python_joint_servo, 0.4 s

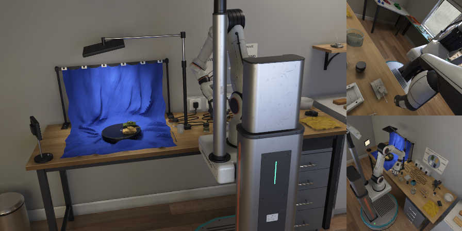R joints -13 15 118 -39 100 139, 394 23 128, -1 0 -100, -90 -45 1, 66, tips 21 23 177, 30 110 179, 5 111 178, -17 111 173, -39 114 155. Torso joints 434. Base. Camera -1202 518 757, 93 -15 -35, -17 -98 -4
arm.servo_j([-0.222, 0.267, 2.059, -0.683, 1.752, 2.422])
arm.gripper.move(0.066)
arm.move_thumb(0.021, 0.023, 0.177)
arm.move_index(0.030, 0.110, 0.179)
arm.move_middle(0.005, 0.111, 0.178)
arm.move_ring(-0.017, 0.111, 0.173)
arm.move_little(-0.039, 0.114, 0.155)
torso.move(0.434)
base.move(0.000, 0.000, 0.000)

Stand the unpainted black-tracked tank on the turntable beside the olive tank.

arm.servo_j([-0.103, 0.341, 1.977, -0.592, 1.780, 2.548])
